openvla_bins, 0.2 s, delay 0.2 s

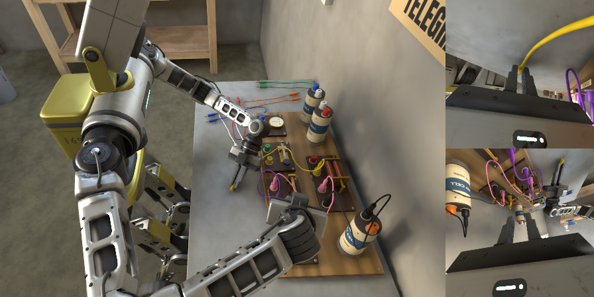R 170 128 664, 24 -9 97, -95 -22 22, 24. L 42 122 987, -39 91 15, 83 41 -38, 11. Base. Camera 845, -2 -66 -75

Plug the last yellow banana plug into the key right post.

128 128 128 128 128 128 56 137 111 120 148 164 118 0 128 128 128
